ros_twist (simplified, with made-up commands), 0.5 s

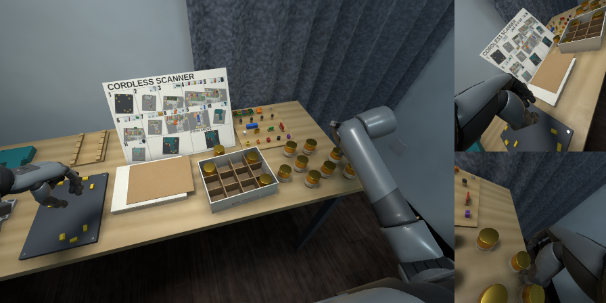R 522 -529 82, -1 0 -100, 76 -65 -1, 28, tips 17 16 123, 26 76 125, 6 43 75, -13 40 66. L 465 305 164, -2 1 -100, -87 50 2, 20, tips 16 -29 123, 25 -65 125, 6 -65 125, -13 -40 67. Base. Camera 127 -18 611, 66 -15 -74, -22 -97 0

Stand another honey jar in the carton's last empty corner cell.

right_twist: {linear: {x: 0.003, y: -0.007, z: -0.005}, angular: {x: 0.00, y: 0.00, z: 0.00}}
right_gripper: {position: 0.032}
right_thumb: {thumb_x: 0.001, thumb_y: -0.005, thumb_z: 0.000}
right_index: {index_x: 0.000, index_y: 0.008, index_z: 0.000}
right_middle: {middle_x: 0.000, middle_y: 0.000, middle_z: 0.000}
right_ring: {ring_x: 0.000, ring_y: 0.000, ring_z: 0.000}
left_twist: {linear: {x: 0.000, y: 0.000, z: 0.000}, angular: {x: 0.00, y: 0.00, z: 0.00}}
left_gripper: {position: 0.020}
left_thumb: {thumb_x: 0.000, thumb_y: 0.000, thumb_z: 0.000}
left_index: {index_x: 0.000, index_y: 0.000, index_z: 0.000}
left_middle: {middle_x: 0.000, middle_y: 0.000, middle_z: 0.000}
left_ring: {ring_x: 0.000, ring_y: 0.000, ring_z: 0.000}
cmd_vel: {linear: {x: 0.000, y: 0.000}, angular: {z: 0.000}}
